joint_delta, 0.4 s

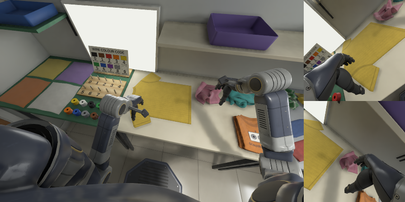R joints 51 50 -53 108 37 -96 21, 508 -254 971, -1 0 -100, 100 2 -1, 85, tips 15 -1 126, 21 98 126, 4 101 125, -12 100 122, -28 101 104. L joints 66 4 -77 131 2 -95 4, 386 150 887, 0 0 -100, -99 14 0, 91, tips 15 5 124, 21 -99 126, 4 -101 125, -12 -102 122, -28 -102 104. Torso joints 560. Base. Head 11 55. Camera 104 14 1410, 56 11 -82, 20 -98 0

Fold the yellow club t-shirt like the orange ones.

R527408420531431556492492t500503499i500494499m500493500r500492500l501492503 L507315574482410580332489t500493500i500504500m500506500r500509500l500505503 T501 B500500500
